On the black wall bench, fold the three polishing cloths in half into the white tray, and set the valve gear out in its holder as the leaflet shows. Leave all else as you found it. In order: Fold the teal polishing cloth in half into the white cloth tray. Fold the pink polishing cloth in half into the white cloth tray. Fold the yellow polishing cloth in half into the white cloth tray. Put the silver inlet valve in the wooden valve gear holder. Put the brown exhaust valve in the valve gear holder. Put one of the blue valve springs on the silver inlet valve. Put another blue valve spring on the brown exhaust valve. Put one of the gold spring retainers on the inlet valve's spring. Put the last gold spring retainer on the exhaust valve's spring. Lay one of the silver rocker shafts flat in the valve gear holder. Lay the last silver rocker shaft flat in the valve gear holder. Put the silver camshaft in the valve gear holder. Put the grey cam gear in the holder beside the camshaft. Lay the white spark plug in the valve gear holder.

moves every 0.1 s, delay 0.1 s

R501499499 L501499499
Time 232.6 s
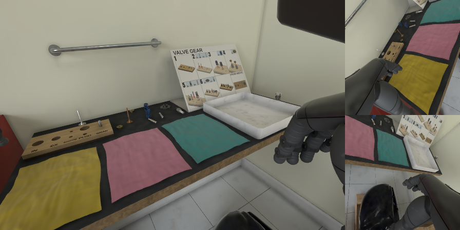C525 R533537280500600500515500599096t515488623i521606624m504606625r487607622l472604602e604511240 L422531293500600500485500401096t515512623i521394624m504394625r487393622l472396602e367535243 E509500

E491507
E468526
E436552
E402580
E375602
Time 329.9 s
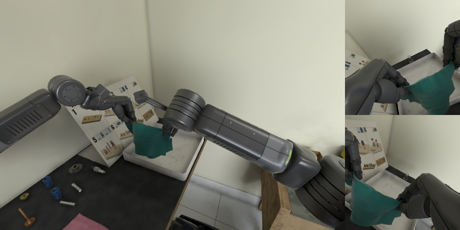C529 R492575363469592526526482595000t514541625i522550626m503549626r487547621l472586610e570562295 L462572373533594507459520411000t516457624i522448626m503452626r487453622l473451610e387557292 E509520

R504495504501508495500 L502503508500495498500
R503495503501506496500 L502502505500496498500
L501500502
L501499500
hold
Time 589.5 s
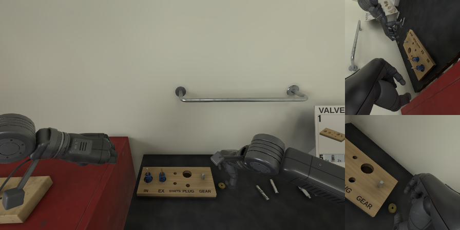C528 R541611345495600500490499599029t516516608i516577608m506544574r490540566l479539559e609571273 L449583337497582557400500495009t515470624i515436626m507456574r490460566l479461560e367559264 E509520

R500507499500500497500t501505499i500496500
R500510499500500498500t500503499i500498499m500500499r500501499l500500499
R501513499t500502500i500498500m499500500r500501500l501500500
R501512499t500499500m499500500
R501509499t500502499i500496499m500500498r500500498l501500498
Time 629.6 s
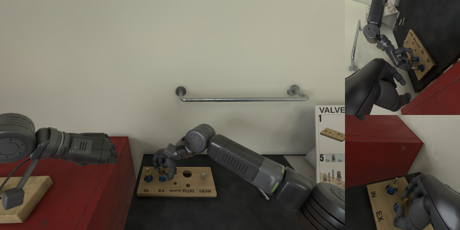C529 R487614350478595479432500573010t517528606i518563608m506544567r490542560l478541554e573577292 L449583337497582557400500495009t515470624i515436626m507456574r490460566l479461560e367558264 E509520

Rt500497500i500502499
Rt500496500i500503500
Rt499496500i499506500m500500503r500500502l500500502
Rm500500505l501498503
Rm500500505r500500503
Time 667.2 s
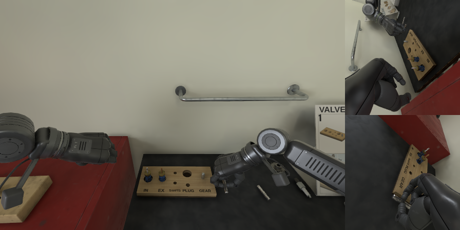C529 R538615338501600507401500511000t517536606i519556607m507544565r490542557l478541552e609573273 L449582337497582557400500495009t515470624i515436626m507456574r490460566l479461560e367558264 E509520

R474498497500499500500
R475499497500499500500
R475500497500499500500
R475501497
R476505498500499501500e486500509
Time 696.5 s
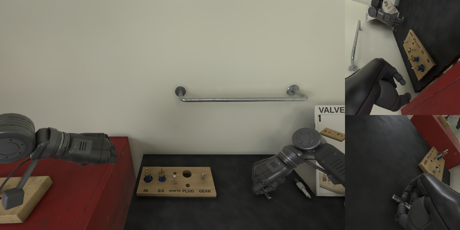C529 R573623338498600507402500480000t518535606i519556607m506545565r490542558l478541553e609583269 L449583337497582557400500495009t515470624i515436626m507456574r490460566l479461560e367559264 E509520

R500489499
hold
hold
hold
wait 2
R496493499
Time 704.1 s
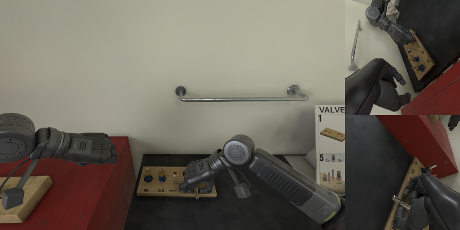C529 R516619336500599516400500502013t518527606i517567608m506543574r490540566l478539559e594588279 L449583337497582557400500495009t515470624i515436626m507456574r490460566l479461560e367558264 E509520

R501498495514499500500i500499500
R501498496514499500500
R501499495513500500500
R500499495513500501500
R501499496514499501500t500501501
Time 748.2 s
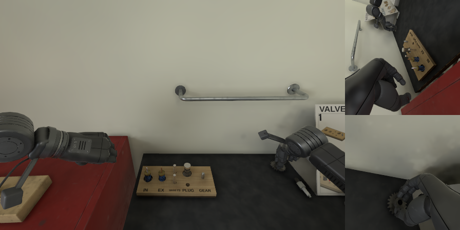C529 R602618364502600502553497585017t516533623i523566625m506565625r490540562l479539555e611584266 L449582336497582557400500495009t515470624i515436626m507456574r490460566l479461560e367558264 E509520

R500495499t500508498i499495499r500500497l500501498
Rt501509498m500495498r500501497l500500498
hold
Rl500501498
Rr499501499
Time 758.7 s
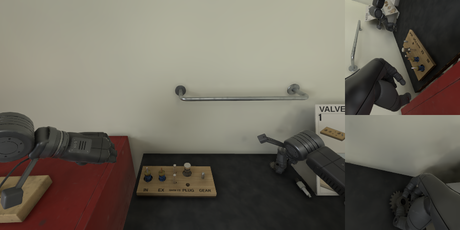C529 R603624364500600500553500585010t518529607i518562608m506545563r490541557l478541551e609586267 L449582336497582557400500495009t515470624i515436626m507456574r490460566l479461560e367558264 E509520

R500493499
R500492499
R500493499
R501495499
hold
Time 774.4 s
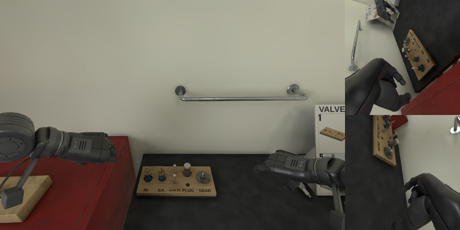C529 R574603335512590542419484557046t515505625i515588625m506544575r490540567l479539559e629577239 L449582337497582557400500495009t515470624i515436626m507456574r490460566l479461560e367558264 E509520

R514502494504490497500i500495500
R514503495503490497500t500506500i500495500
R513503495503491497500t500509500i500495500
R513502495504491496500t500510500i500495500
R513502495504491496500t500508500i500495500
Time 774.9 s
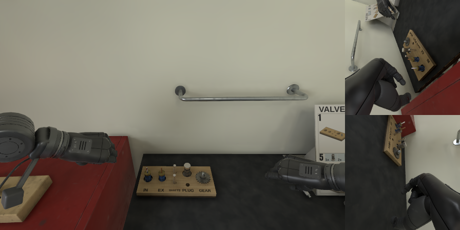C529 R580604332510586549411486542033t515514625i516580625m506544575r490540567l479539559e631575232 L449582337497582557400500495009t515470624i515436626m507456574r490460566l479461560e367558264 E509520

R514503495504490496500t500503500i500495500
R513503495504490497500t500503500i499495500
R514503495504491497500t500504500i499495500
R514502494504491496500t500504500i500495500
R513503494503491496500t500505500i500495500
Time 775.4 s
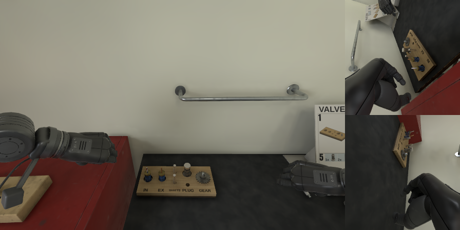C529 R587606330506582556404489526021t515521625i515572625m506544575r490540567l479539559e632574227 L449582337497582557400500495009t515470624i515436626m507456574r490460566l479461560e367558264 E509520

R513502495503490496500t500505500i500495500
R514503495503490497500t500505500i500495500
R514503496504491497500t500503499i500497499r500500499
R514504497504492497500t500507498i501493498m500500498r500500498l500500499
R513505498503493497500t500502500i500498500m500500499r500500499l500499500
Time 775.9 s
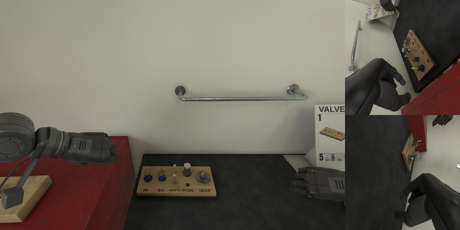C529 R594608328502578562401494510011t515528624i515565625m506544575r490540566l479539559e632574224 L449582337497582557400500495009t515470624i515436626m507456574r490460566l479461560e367558264 E509520

R514505500502495498500t500504499i500496499m500500499r500500499l500500499
R514507503501497499500t501507498i501493498m500500497r500500497l500500497
R515508505t500499501i500502501m500500501r500500501l500500501
R515509506
R516509506500500499500r500500502l500500502
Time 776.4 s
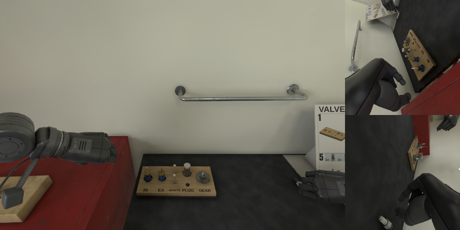C529 R601611330499577564400496503005t516533624i516561625m507543573r490540565l479539558e632575225 L449582337497582557400500495009t515470624i515436626m507456574r490460566l479461560e367558264 E509520

R515509506e499502506
R515508506t500499500
R512506505
R509504503
R505502501
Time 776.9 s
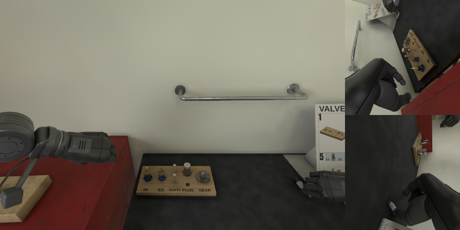C529 R608615333500577564400497503010t515529625i516564626m507544574r490540566l478539559e631577227 L449582337497582557400500495009t515470624i515436626m507456574r490460566l479461560e367558264 E509520

R501500500
hold
hold
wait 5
R499499500
R499501501
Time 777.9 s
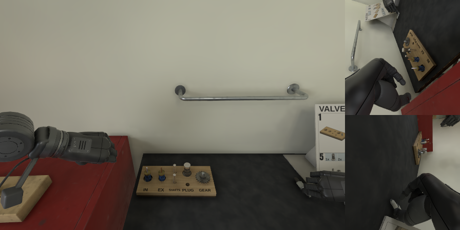C529 R609616333500577564400497503010t515529625i516564626m507544574r490540566l478539559e631577228 L449582337497582557400500495009t515470624i515436626m507456574r490460566l479461560e367558264 E509520

R500503501500500501500
R500504501
R500504502
R500504502501500501500
R500505502
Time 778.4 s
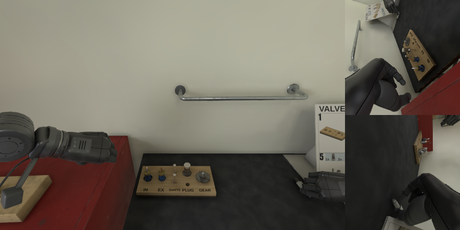C529 R609618334499577564400496503010t515529625i516564626m507544574r490540566l478539559e631579229 L449582337497582557400500495009t515470624i515436626m507456574r490460566l479461560e367558264 E509520

R500504501
R499503501
R500502501
hold
R500499499
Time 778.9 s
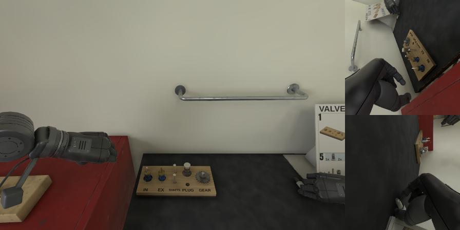C529 R609620335498576565400495503009t515529625i516564626m507544574r490540566l478539559e630580230 L449582337497582557400500495009t515470624i515436626m507456574r490460566l479461560e367558264 E509520

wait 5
Rt501501500i500499500
Rt500506500i500494500
hold
Rt500506500i500494500
Rt501506500i501494500
Rt500504500
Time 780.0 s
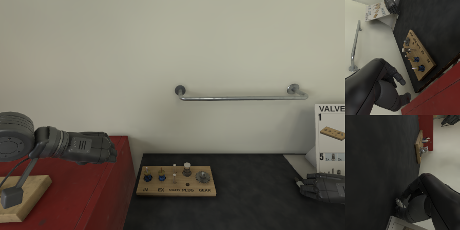C529 R609620335499576564400495503002t515535625i516559626m507544574r490540566l478539559e630580230 L449582337497582557400500495009t515470624i515436626m507456574r490460566l479461560e367558264 E509520

Rt501505498i501495498m500500499
Rt501509496i501491496m500500497r500500498l501500498
Rt501511496i501489496r500500497
Rt501512496i502489496m500500497r500500497l501501497
Rm500500497r500500497
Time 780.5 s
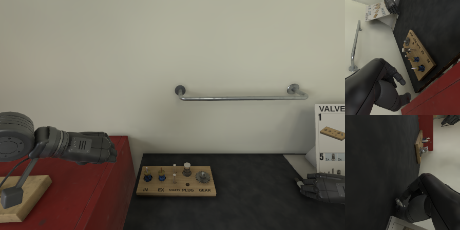C529 R609620335498576564400495503000t515536624i516557626m507544572r490540564l479539558e630580230 L449582337497582557400500495009t515470624i515436626m507456574r490460566l479461560e367558264 E509520

Ri502489496m500500497r500500497l500500498
Rm500500497r500500497l500500498
Ri502489496m500500497r500500497l500500498
Rt502513496m500500497r500501497l500501498
Rm500500497l500501498
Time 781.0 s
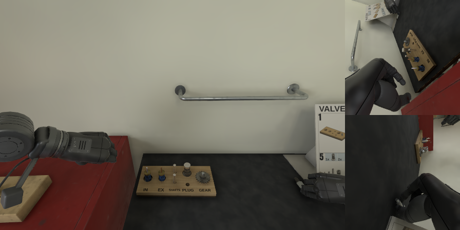C529 R609620335498576565400495503000t515536624i516556626m507544567r490540560l479540554e630580230 L449582337497582557400500495009t515470624i515436626m507456574r490460566l479461560e367558264 E509520

R500498500
R500497500t501512496i501488496m500501498r500501498l500501498
R499495499
R498493498
R498492498m500500499r499502499
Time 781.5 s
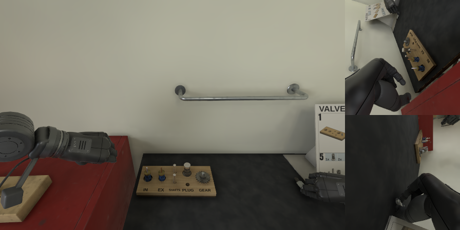C529 R609619335498576564400495503000t515537624i516557626m507545564r490541557l478542551e630580230 L449582337497582557400500495009t515470624i515436626m507456574r490460566l479461560e367558264 E509520

R496491498
R495490497
R495491497
R497493498
hold
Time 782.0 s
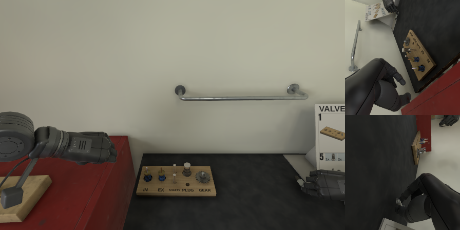C529 R607616334499576564400495503000t515536624i516557626m507545563r490543556l478542551e631578229 L449582337497582557400500495009t515470624i515436626m507456574r490460566l479461560e367558264 E509520

R500497499
hold
hold
R498498499500500501500
R495496498499501502500
R490492496497503503500
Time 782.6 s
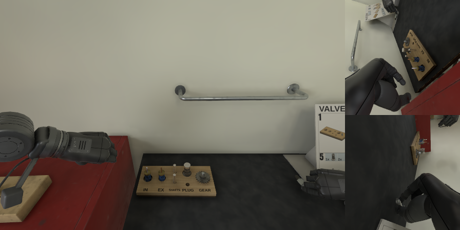C529 R607615334498576564400495503000t515536624i516557626m507545563r490543556l478542551e631578229 L449582337497582557400500495009t515470624i515436626m507456574r490460566l479461560e367558264 E509520

R483487493496505504500
R478483492494506505500
R476482491494506506500
R476483492493506506500
R476486494493507507500
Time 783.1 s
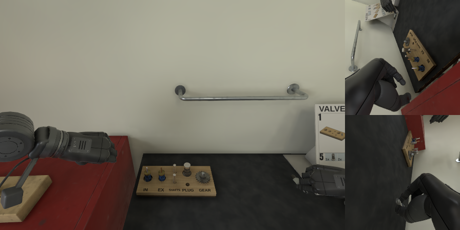C529 R599609331497581559401488512000t515536624i516557626m507545563r490543556l478542551e632576227 L449582337497582557400500495009t515470624i515436626m507456574r490460566l479461560e367558264 E509520

R477488497492507507500
R479491499492508508500
R479493499492508508500
R479493500492508508500
R479493500492508508500
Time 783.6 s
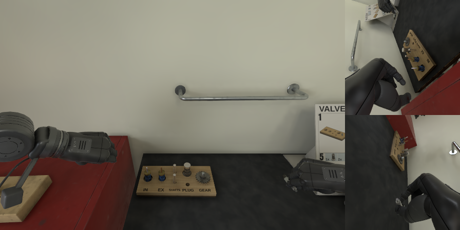C529 R587605329494588548406479527000t515536624i516557626m507545563r490543556l478542551e632575229 L449582337497582557400500495009t515470624i515436626m507456574r490460566l479461560e367558264 E509520

R479493500492508508500
R480494500492508508500
R479494500492508508500e499497508
R479494500492509508500
R479493500492509508500
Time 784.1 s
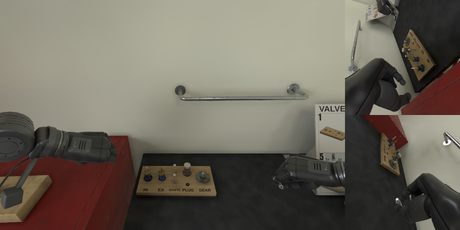C529 R577602330487592536414471543000t515536624i516557626m507545563r490543556l478542551e631575232 L449582337497582557400500495009t515470624i515436626m507456574r490460566l479461560e367558264 E509520

R480493500491508508500
R480493500491508508500
R480494500492508508500
R480494500492508508500
R480494499492508508500
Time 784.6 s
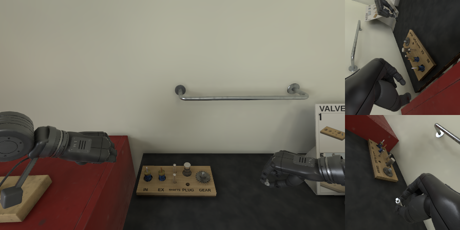C529 R566600330479594525426468559000t515536624i516557626m507545563r490543556l478542551e630575237 L449582336497582557400500495009t515470624i515436626m507456574r490460566l479461560e367558264 E509520

R479494499492508508500
R479494500492508508500
R480494501492509508500
R479495501491509508500
R480496501491508508500
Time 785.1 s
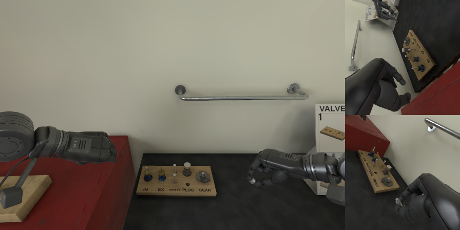C529 R556597330468594516440468573000t515536624i516557626m507545563r490543556l478542551e628576242 L449582336497582557400500495009t515470624i515436626m507456574r490460566l479461560e367558264 E509520

R479496502492508508500
R479497503492508508500
R479498504492508507500
R479499505492508507500
R478499506492509508500
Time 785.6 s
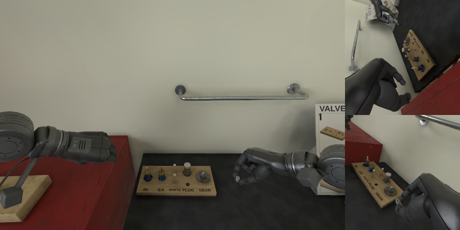C529 R545596331457590507455472585000t515536624i516557626m507545563r490543556l478542551e625577248 L449582336497582557400500495009t515470624i515436626m507456574r490460566l479461560e367558264 E509520

R478500506492509508500e491502515
R478500506492509508500
R478500506492508508500
R478500507492508508500
R479501507491508508500
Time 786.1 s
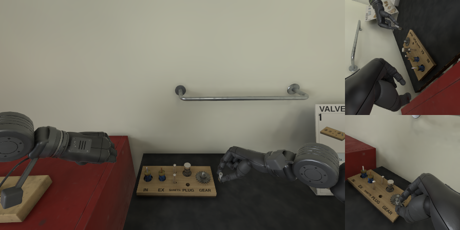C529 R534596335446584502471480594000t515536624i516557626m507545563r490543556l478542551e620579256 L449582336497582557400500495009t515470624i515436626m507456574r490460566l479461560e367558264 E509520

R479501507491509508500
R478501506492509508500
R478500506492508508500
R478500506492508508500
R478501506492508508500
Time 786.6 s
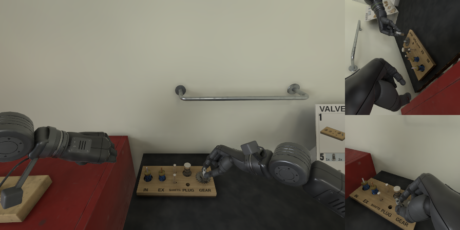C529 R523597338435576498487491599000t515537624i516557626m507545563r490543556l478542551e614583263 L449582336497582557400500495009t515470624i515436626m507456574r490460566l479461560e367558264 E509520

R479504506493507506500
R481508506495506505500
R486510505
R491511504499501501500
R496506502
